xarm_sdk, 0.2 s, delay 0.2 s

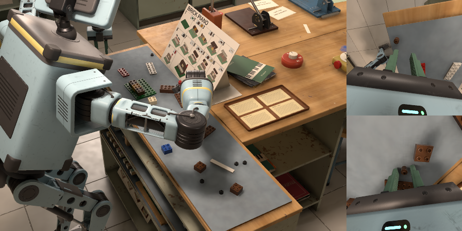R 476 -292 829, 0 0 -100, 84 55 0, 30. L 418 323 880, 0 0 -100, 86 -51 0, 30. Base. Camera -414 -1357 1993, 46 62 -63, 80 -60 0
right.set_servo_cartesian([476.3, -291.8, 829.3, -179.9, 0.1, 123.1])
right.set_gripper_position(235)
left.set_servo_cartesian([418.0, 323.3, 880.4, 179.8, 0.0, 59.7])
left.set_gripper_position(235)
base.move(0.0, 0.0, 0.0)

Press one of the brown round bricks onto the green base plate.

right.set_servo_cartesian([476.3, -291.8, 829.5, -179.9, 0.1, 123.1])
left.set_servo_cartesian([413.5, 347.8, 864.5, 179.8, -0.4, 51.0])
